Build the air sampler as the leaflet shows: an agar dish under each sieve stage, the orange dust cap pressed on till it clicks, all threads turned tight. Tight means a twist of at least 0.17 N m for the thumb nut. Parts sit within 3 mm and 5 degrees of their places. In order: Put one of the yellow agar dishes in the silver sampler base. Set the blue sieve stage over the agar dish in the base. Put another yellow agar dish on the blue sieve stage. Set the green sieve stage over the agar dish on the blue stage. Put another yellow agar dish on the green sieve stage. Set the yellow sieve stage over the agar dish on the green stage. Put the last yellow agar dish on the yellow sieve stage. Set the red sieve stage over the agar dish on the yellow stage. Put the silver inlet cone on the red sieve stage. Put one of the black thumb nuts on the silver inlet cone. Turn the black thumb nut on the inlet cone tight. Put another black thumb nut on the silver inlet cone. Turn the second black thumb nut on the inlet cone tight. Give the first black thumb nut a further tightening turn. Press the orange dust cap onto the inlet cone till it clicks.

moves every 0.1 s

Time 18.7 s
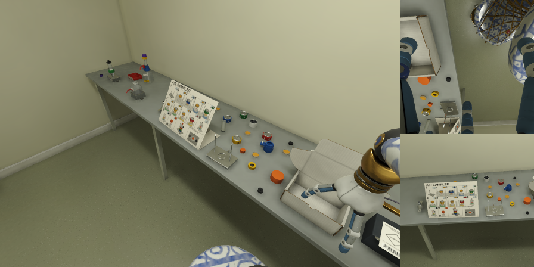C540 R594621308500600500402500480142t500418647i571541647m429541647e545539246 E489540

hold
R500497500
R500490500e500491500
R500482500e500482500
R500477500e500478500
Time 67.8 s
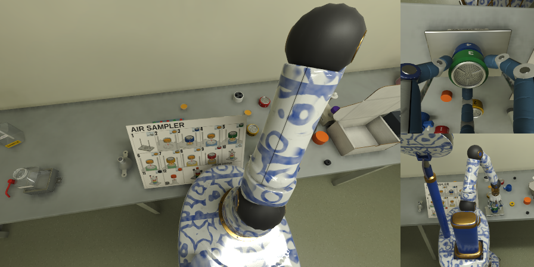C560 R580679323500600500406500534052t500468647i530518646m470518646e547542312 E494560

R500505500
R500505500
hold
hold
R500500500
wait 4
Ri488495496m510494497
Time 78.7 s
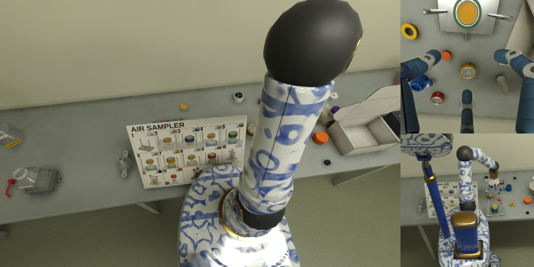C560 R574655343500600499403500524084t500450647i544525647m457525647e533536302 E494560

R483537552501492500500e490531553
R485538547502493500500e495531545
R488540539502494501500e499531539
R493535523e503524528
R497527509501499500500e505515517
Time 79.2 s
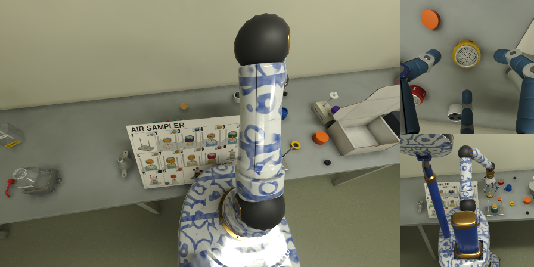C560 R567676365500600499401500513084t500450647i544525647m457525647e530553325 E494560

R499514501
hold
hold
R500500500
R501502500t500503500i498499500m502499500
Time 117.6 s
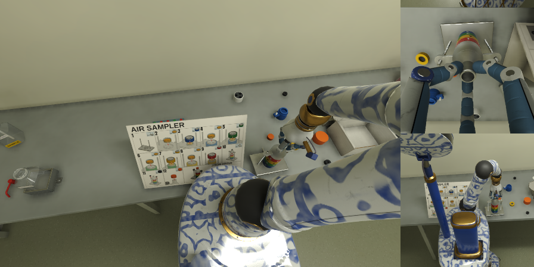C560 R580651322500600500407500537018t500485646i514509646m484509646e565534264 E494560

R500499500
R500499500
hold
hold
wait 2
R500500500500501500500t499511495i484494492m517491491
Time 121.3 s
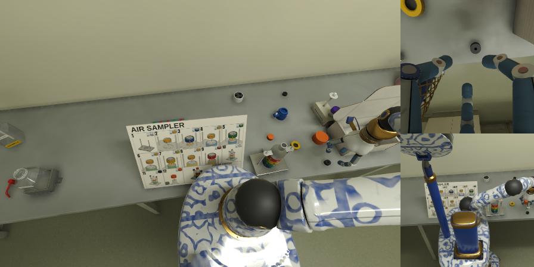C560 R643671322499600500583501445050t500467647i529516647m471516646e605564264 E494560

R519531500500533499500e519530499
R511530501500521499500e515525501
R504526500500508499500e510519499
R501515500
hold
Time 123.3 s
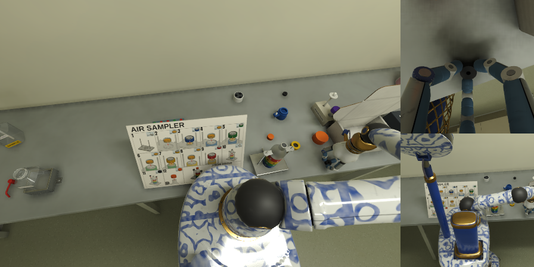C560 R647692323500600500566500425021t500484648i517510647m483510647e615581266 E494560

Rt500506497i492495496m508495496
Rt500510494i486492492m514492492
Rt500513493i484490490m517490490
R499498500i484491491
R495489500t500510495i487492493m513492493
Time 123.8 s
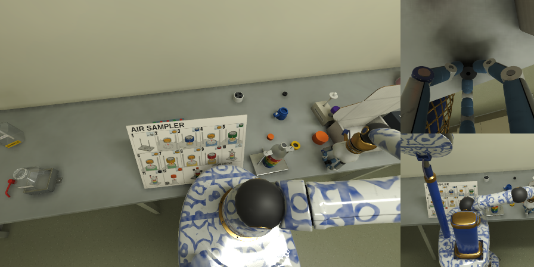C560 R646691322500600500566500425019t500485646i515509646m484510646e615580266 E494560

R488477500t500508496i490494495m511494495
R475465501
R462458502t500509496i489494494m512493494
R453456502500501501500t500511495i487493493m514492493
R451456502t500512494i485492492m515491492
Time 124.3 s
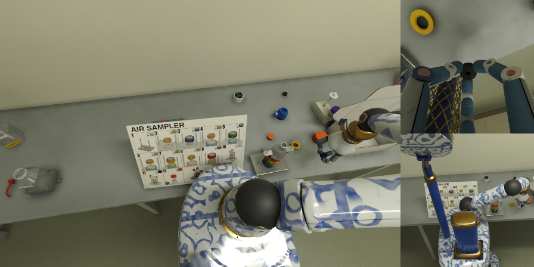C560 R628671323501600500566500425019t500485646i515509646m483509646e604563262 E494560

R451457502i485491492m516491491
R450457503t500512494
R449457503500501501500
R450459502e459470493
R453466502e464477494
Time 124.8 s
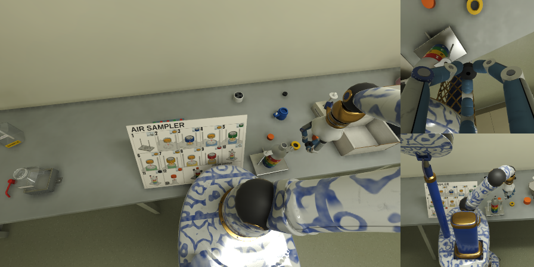C560 R601648325501600501565500424019t500485646i515509646m484509646e582542259 E494560

R461478502
R476496502499500502500
R490511501
R498511501
hold
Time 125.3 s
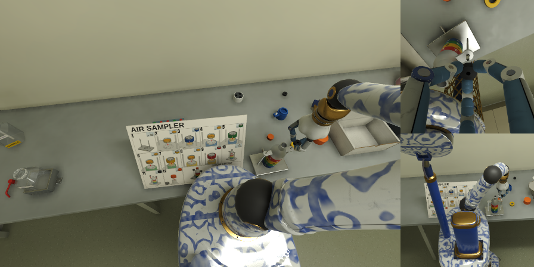C560 R592648325500600500565500424019t500485646i515509646m484509646e576539260 E494560

hold
hold
hold
R500500500
R500501501
R500503501
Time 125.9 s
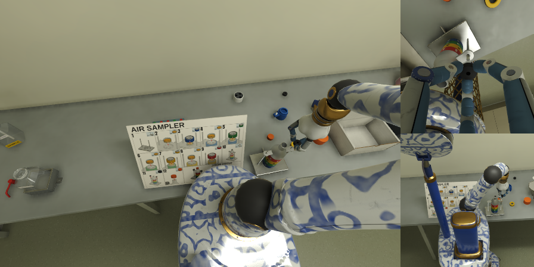C560 R592648325500600500565500424019t500485646i515509646m484509646e576539261 E494560

R500505501
R500506501
R500505501
R500505500
R500505500
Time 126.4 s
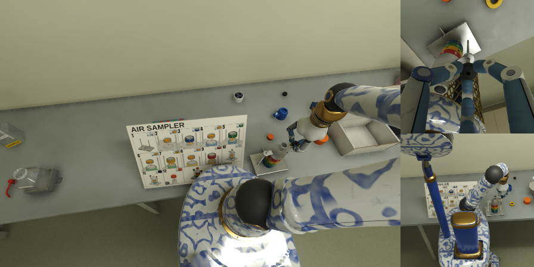C560 R592651326500600500565500424019t500485646i515509646m484509646e578540262 E494560

R500505500
R500505500
R500505500
R500505500
R500505500
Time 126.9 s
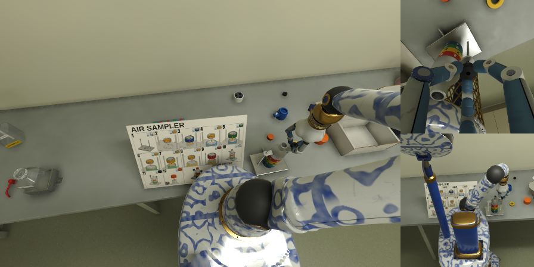C560 R592654326500600500565500424019t500485646i515509646m484509646e580541263 E494560

R500505500
R500505500
R500505500
R500505500
R500505500
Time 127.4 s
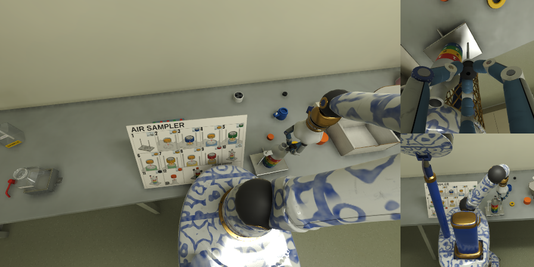C560 R592657326500600500565500424019t500485646i515509646m484510646e582542265 E494560

R500505500
R500504500
R500499500
hold
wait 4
Rt500507497i490495496m509494496
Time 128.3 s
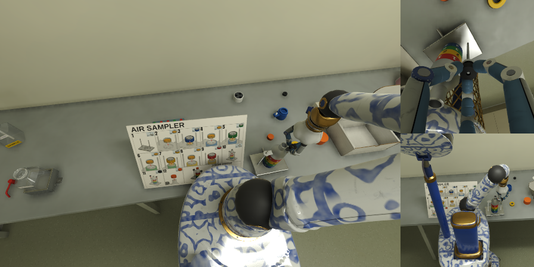C560 R592657326500600500565500424019t500485646i516509646m484510646e582542265 E494560

R500500500500499500500t500501499i498499499m502499499
R500499500500497500500t500499500i501500500m499500500
R500497500500494500500t500499500i501501500m499501500
R501493499500488500500t500498500i502501500m499501500
R501490499500484500500m499501500
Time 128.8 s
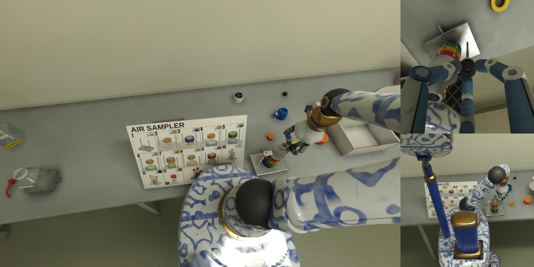C560 R592655325500600500575500434024t500482646i518510646m482511646e582542263 E494560

R500493499500489500500t500498500
Rt500497500
R500500500500499500500t500497500i501500500
hold
R500500500500498500500t500502500i498499500m502499500
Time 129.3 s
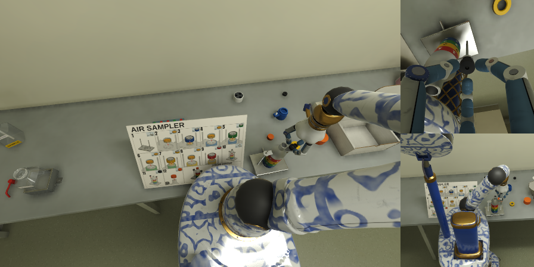C560 R592654325500600500580500440027t500479646i519511646m481511646e582542262 E494560

R500500500500489500500t500504500i496498500m504498500
R500500500500479500500
R500500500500477500500t500503500i497498500m504498500
R500500500500481500500t500503499i496497498m504497498
R500500500500489500500t500501500i499499500m501499500
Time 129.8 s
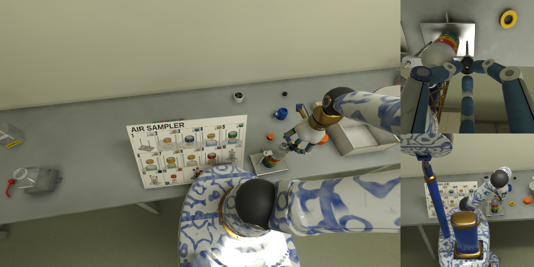C560 R592654325500600500595500469016t500484646i514508646m486508646e586545259 E494560

Rt500503499i496498498m504497498
Rt500507497i491495496m509495496
Rt500501500i498499500m501499500
R500500500500499500500t500497502i503502502m497502502
R500502500500494500500
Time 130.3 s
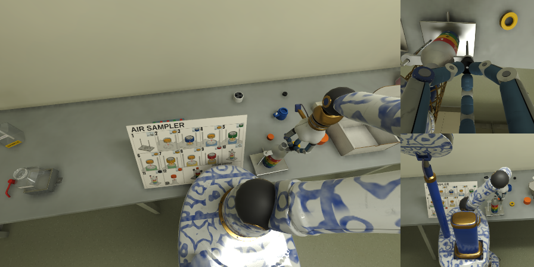C560 R592654325500600500596500472012t500485646i511506646m488507645e586545259 E494560

R500505500500494500500t500498501
R500506500500513500500e499499504
R500506499500537500500e490492511
R499506499500551501500i504502503e483487516
R499506500500557501500i504503504e480487518
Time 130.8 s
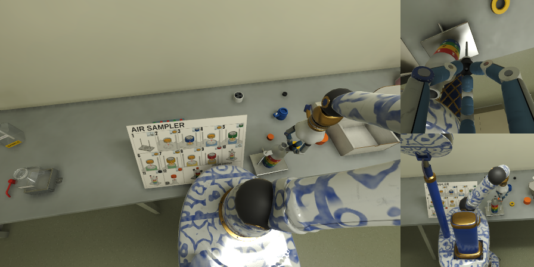C560 R593655325500600500569500428014t500484646i512506644m487508646e582542263 E494560

R499506500500560501500i505503504m499500501e480489519
R499505500500556500500e483491517
R499502500500536500500i506503505e489494509
R499498500500510501500i506504505
R500498500500479501500i504502502m498500501
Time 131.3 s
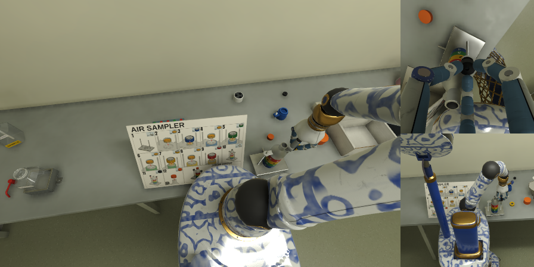C560 R592655325500600500518500402018t500484646i517510649m486508647e574537268 E494560

R500498500500454500500i499499499m499500501
R500499500500444500500i497498498
R500500500500441500500m501500500
R501502500500441500500
R500504500500449500500
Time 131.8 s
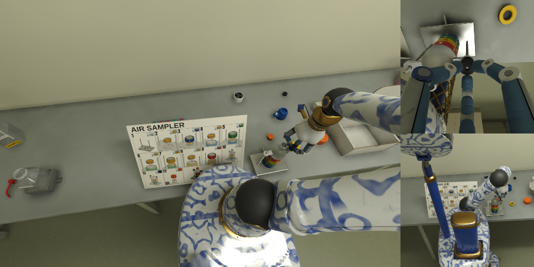C560 R592655325500600500594500467016t500484646i514508647m486508647e585544260 E494560

R500505500500491500500e508506498
R500505500500534500500e491492510
R500505500500555500500e480485517
R500504500500560500500e477485519
R500504500500561500500e478487518
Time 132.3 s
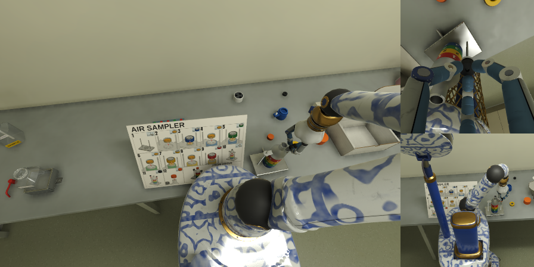C560 R592656325500600500552500414017t500484646i515508647m486509647e580541264 E494560

R500503500500557500500
R501499500500537500500i498500500m500498499
R501496500500512500500t500499501
R500497500500480500500
R500498500500454500500m500499500
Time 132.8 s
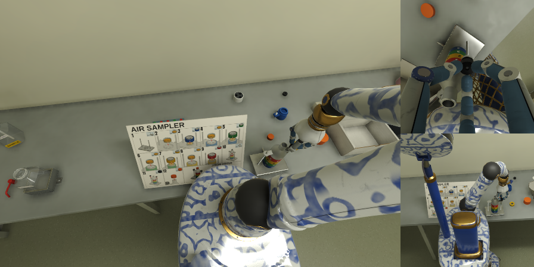C560 R592655325500600500536500407016t500483647i513508647m486507646e575538267 E494560

R500499500500443500500t500501500m500500501
R500500500500442500500i501500500
R500502500500442500500m500501500e528519483
R501504500500450500500
R501505500500491500500
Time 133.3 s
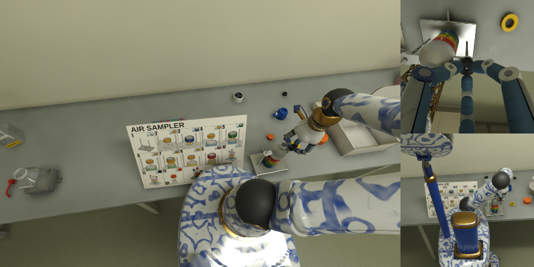C560 R592656325500600500597500475016t500484647i514508646m486508646e587546259 E494560

R499505500500534500500
R499505500500554500500
R500504500500560500500e479486518
R501504500500560500500t500499500i499500500m499498501
R501503500500557500500
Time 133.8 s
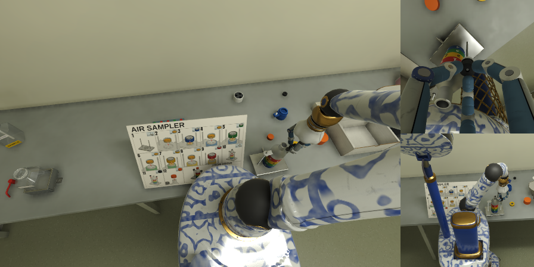C560 R592656325500600500533500405017t500484646i514508646m486509646e578539266 E494560

R500499500500537500500
R500496500500512500500
R500497500500480500500m500498500
R501498500500454500500
R501499500500444500500
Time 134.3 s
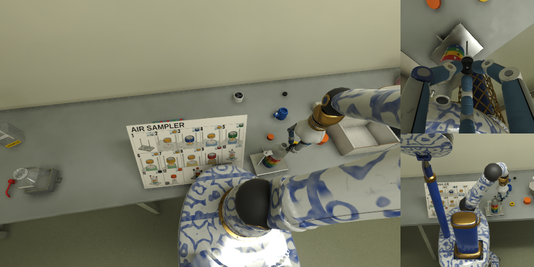C560 R592655325500600500555500417016t500484647i514508646m486507647e577539265 E494560

R500500500500442500500m500501500e525516482
R500502500500442500500
R500504500500449500500
R500505500500491500500
R500505500500534500500e490491511
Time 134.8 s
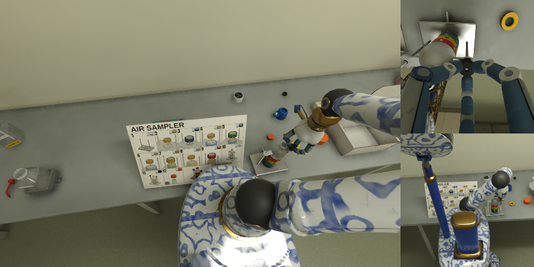C560 R592656325500600500593500463017t500483647i514508646m486509647e587545260 E494560

R500504500500555500500t500501500
R500504500500560500500
R500504500500560500500m501499499
R500503500500556500500m501498500
R501499500500537500500
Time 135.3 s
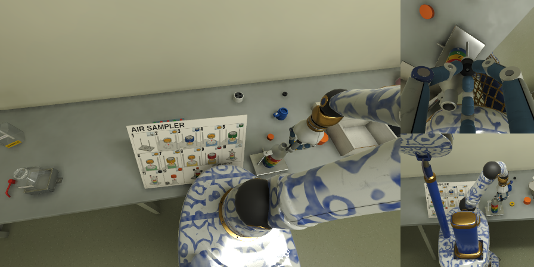C560 R592656325500600500517500402017t500484646i515508646m486509646e575538268 E494560

R500496500500512500500
R500496500500480500500m500497500
R500498500500454500500e517509485
R501500500500444500500m500500499
R501500500500442500500m500501500
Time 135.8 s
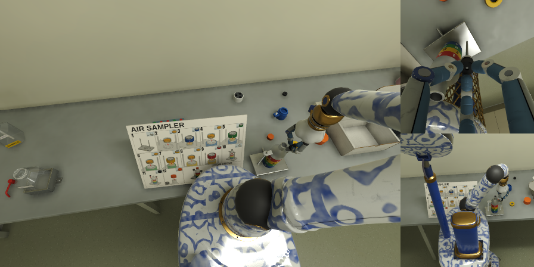C560 R592655325500600500572500431015t500484647i514508646m486507646e579540264 E494560

R500502500500442500500
R500504500500450500500e525518486
R500505500500490500500e509506498
R500505500500535500500e489491512
R499505500500555500500m500501500
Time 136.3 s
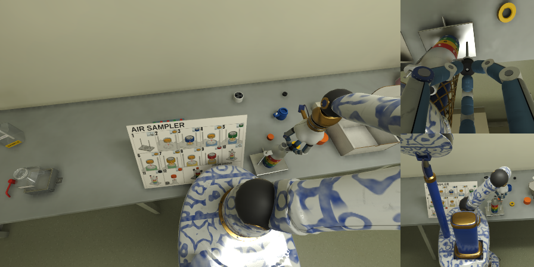C560 R593656325500600500583500445016t500485646i514508646m486508646e586544261 E494560

R500504500500559501500t500499500
R501504500500561501500
R501503500500557500500
R500499500500537500500
R500496500500511500500t500504499i494497498m505497498
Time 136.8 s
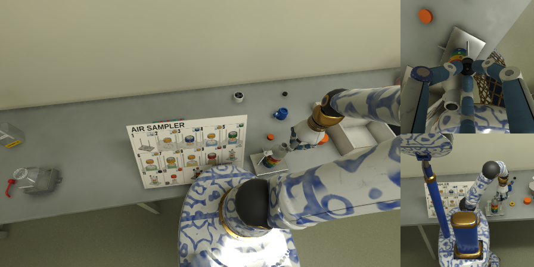C560 R592655325500600500513500401017t500484646i515508646m486509646e574537268 E494560

R501497500500480500500t500505498i493497497m506496497
R500498500500455499500t500505498i493496497m506496497
R500499500500444500500t500497501i502501501m497501502e523513483
R500500500500442500500t500496502
R501502500500441500500
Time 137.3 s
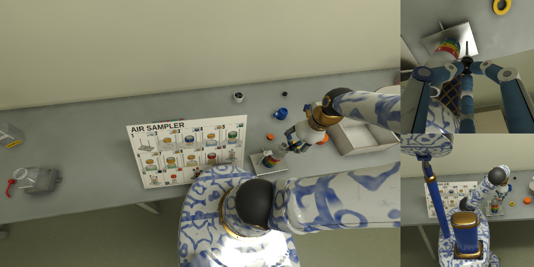C560 R592655325500600500585500448013t500485646i512507646m487507646e582542262 E494560

R500504500500449500500
R500505500500490500500e508506498
R500505500500534500500m500502500e491492511
R499505501500555500500e481485518
R500505500500560500500i501501501
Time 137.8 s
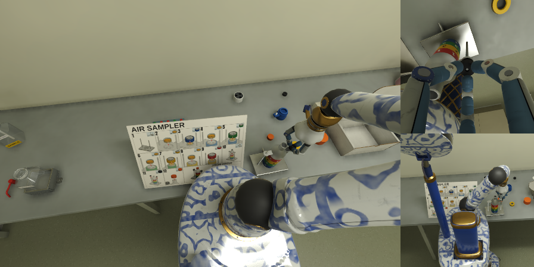C560 R592656325500600500569500428015t500485646i514507646m487508646e583542263 E494560

R500505500500561501500i501501501m499501501
R500504500500557501500t500499501
R500500500500537500500
R500497500500515500500m498500502
R500497500i500502502
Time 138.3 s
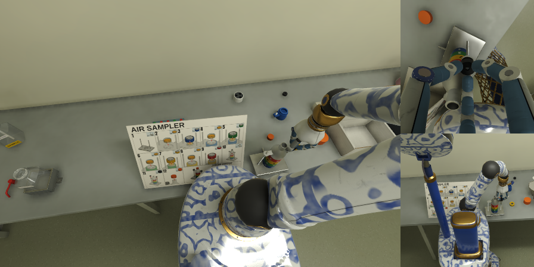C560 R592655325500600500511500401017t500484647i515508647m485509647e574537268 E494560

Ri500501501m500499500
Ri499500500
Ri499499499
R500500500500497500500
R500500500500476500500
R501499500500453499500
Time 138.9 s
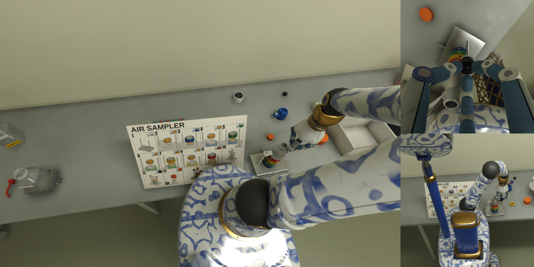C560 R592655325500600500525500403017t500484647i514508647m486508647e575538267 E494560

R501499500500443500500
R500500500500441500500e526517481
R500503500500442500500
R500505500500449500500
R500505500500490500500
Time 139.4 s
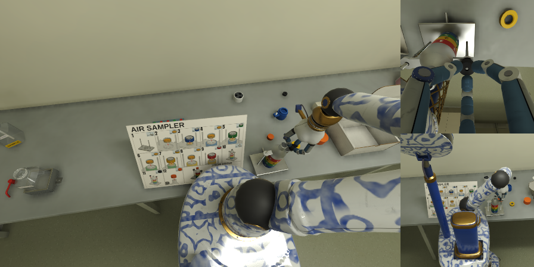C560 R592656325500600500597500475016t500484647i514508647m486508647e587546259 E494560

R500505500500534500500t500500499e489491510
R500504500500555500500t500501499m501500500e481486516
R500504500500560500500e478485518
R500503500500561500500
R500502500500557500500
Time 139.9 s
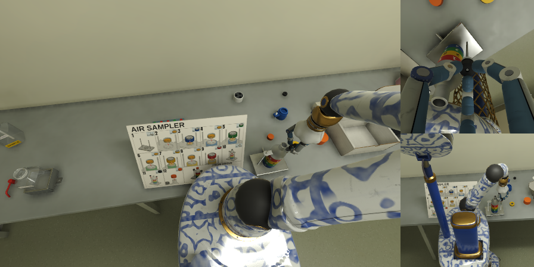C560 R592656325500600500542500409017t500484646i515508647m486509647e578539266 E494560

R500499500500537500500
R500496500500512500500
R500496500500480500500t500501500m500498500
R501498500500454500500
R501500500500443500500m500499500
